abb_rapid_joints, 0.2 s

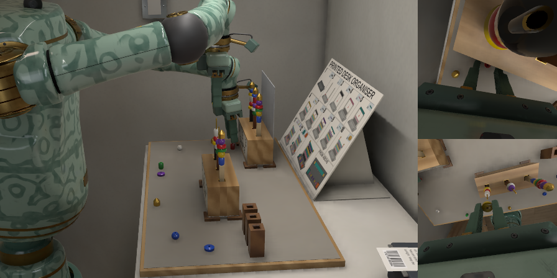R joints 110 -5 -91 74 137 -111 115, 462 89 1045, 0 0 -100, 1 -100 0, 19. L joints 67 56 -66 91 98 -99 73, 532 361 857, 12 3 -99, 18 -98 -1, 29. Torso joints 303. Camera 348 -1192 1412, 7 94 -34, 100 -8 -1
T_ROB_R: MoveAbsJ [110.0,-4.6,-91.1,74.2,137.4,-111.2,114.6], vmax, fine, tool0;
T_ROB_R: g_MoveTo 19.4;
T_ROB_L: MoveAbsJ [66.6,55.5,-65.9,90.9,97.6,-98.9,73.1], vmax, fine, tool0;
T_ROB_L: g_MoveTo 28.6;
Set_torso [302.6];

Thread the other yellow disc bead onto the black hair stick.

T_ROB_R: MoveAbsJ [107.6,-4.4,-92.1,75.8,134.1,-108.9,114.7], vmax, fine, tool0;
T_ROB_R: g_MoveTo 0.3;
